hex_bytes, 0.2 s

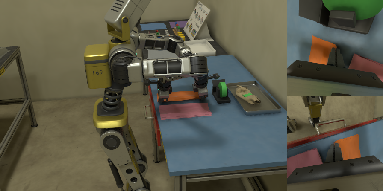R 44 813 1583, -14 88 46, -6 -47 88, 4. L 272 814 1599, 15 87 47, 7 47 -88, 2. Base. Camera 1713, -3 44 90, 100 6 0

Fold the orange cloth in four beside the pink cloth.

8057FA7F0800800800D787FD8057EE80A7E780DD7C800800800
